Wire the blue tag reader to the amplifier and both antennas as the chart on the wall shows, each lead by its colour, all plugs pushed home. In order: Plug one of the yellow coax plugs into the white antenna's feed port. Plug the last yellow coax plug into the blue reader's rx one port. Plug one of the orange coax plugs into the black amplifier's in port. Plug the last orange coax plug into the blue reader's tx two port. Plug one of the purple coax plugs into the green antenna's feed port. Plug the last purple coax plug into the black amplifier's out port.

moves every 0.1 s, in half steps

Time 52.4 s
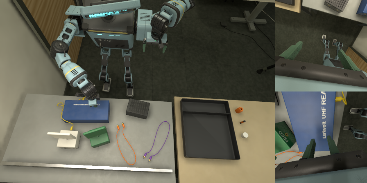C564 R435777353501600500477500597036e385707410 L529703418499600500400499500110e572663480

R500500500 B520539500
B519539500
B519539500
B519539500
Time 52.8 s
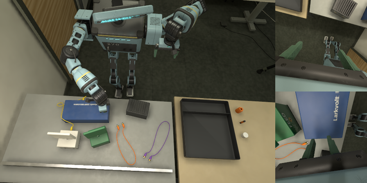C564 R452777345500600500477500597036e402707401 L546703410499600500400499500110e589663471

B519538500
B518537500
B518535501
B517533500
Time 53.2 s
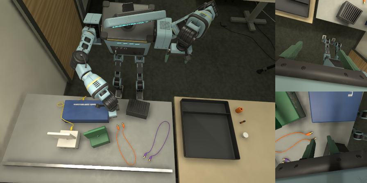C564 R469777336500600500477500597036e418707393 L562703402499600500400499500110e605663463

B516531500
B514529500
B513527500
B512524500
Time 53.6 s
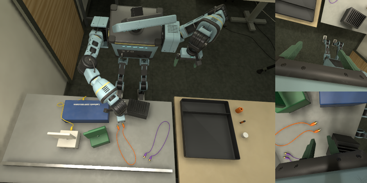C564 R481777330500600500477500597036e431707387 L575704395499600500400499500110e618663457

B511521500
B509517500
B507514500
B505512500
